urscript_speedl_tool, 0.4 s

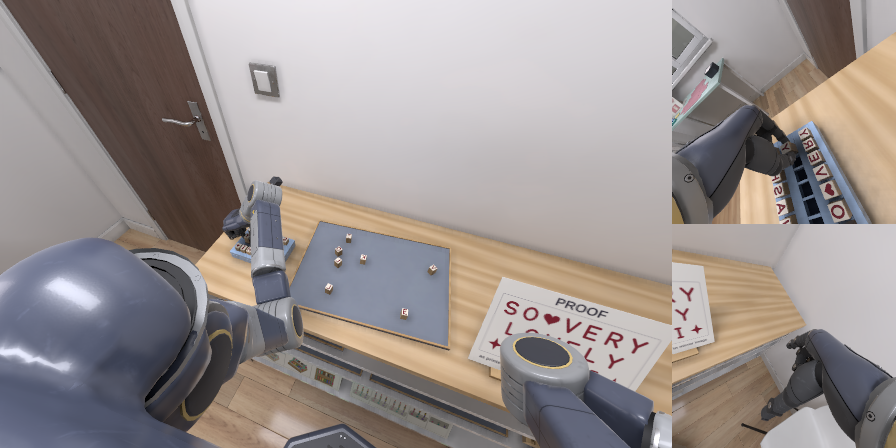R 536 444 -61, 0 100 0, 98 0 19, 72, tips 15 -12 123, 15 106 124, 6 44 75, -10 40 66, -22 39 60. L -274 647 549, 0 100 0, 95 0 -33, 4, tips 16 -32 125, 16 -59 126, 7 -44 65, -10 -42 57, -22 -41 52. Base. Head 32 47. Camera 701, 0 73 68, 100 0 0

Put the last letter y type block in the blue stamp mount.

speedl(in_tool([0.000, 0.000, 0.000, 0.00, 0.00, 0.00]), a=5) # right
rq_move(65) # right
set_thumb([0.000, 0.000, 0.000]) # right
set_index([0.000, 0.000, 0.000]) # right
set_middle([0.000, 0.000, 0.000]) # right
set_ring([0.000, 0.000, 0.000]) # right
set_little([0.000, 0.000, 0.000]) # right
speedl(in_tool([0.000, 0.000, 0.017, 0.00, 0.00, 0.00]), a=5) # left
rq_move(255) # left
set_thumb([0.000, 0.000, 0.000]) # left
set_index([0.000, 0.000, 0.000]) # left
set_middle([0.000, 0.000, 0.000]) # left
set_ring([0.000, 0.000, 0.000]) # left
set_little([0.000, 0.000, 0.000]) # left
set_base([0.000, 0.000, 0.000])
set_head([0.00, 0.00])
